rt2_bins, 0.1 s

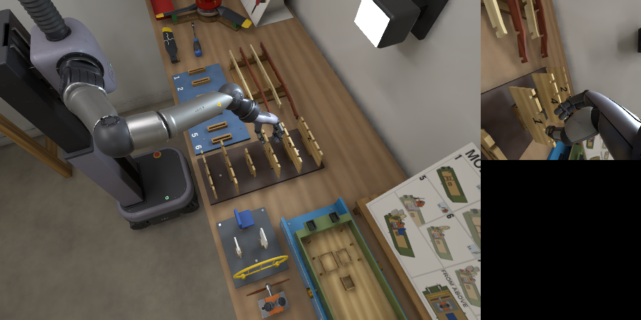R 538 -405 114, -2 -42 -91, 100 3 -4, 22, tips 13 23 105, 18 56 105, 3 57 105, -10 57 102. Base. Camera 333 -822 843, 12 46 -88, 95 -32 -4

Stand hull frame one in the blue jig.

0 128 128 127 128 128 128 185 128 128 128 128 128 128 128 128 128 128 128 128 128 128 128
